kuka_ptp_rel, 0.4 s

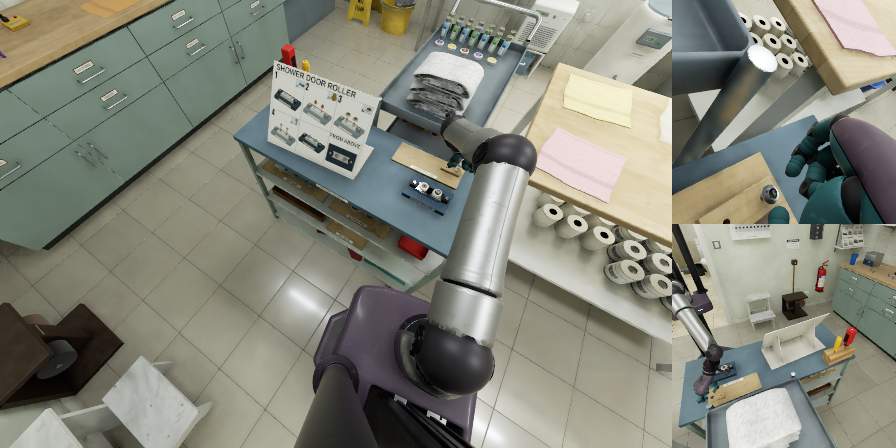R joints -2 75 12 49 122 -59 -76, 746 -22 828, 0 0 -100, 39 -92 0, 15, tips 17 26 106, 17 68 108, 6 43 74, -10 40 66, -21 39 60. Torso joints 716. Base. Camera 1 178 1581, 40 17 -90, 39 -92 0

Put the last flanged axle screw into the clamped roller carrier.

PTP_REL {A1 0.01, A2 0.70, A3 -0.04, A4 -0.41, A5 -0.18, A6 0.26, A7 0.18}
GRIP(15.5)
